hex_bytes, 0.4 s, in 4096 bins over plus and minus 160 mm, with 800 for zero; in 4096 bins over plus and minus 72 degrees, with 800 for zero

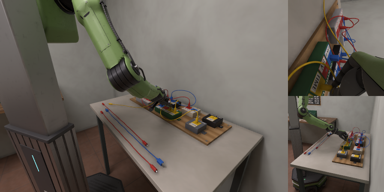R 157 374 804, 74 62 25, -30 -2 95, 0, tips 14 38 125, 16 55 126, 7 43 68, -10 41 61. Base. Camera 1258, -1 36 93, 100 2 0

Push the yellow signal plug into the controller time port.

76184E7B57DB7EF7FCDEE7F47078207D99248188007FF8508007F3841800800800
